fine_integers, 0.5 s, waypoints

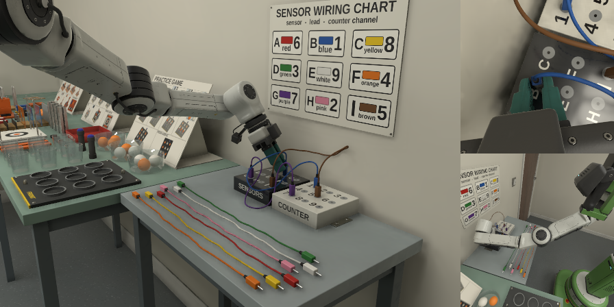R 973 160 65, 31 -45 -84, -82 -57 0, 17. Base. Camera 289 -680 418, 50 82 -28, 85 -52 0
97320,16003,6549,24678,-12927,7275,1689,0,0,0

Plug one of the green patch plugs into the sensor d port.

96757,16626,8456,24741,-12960,7168,2088,-6,-3,0
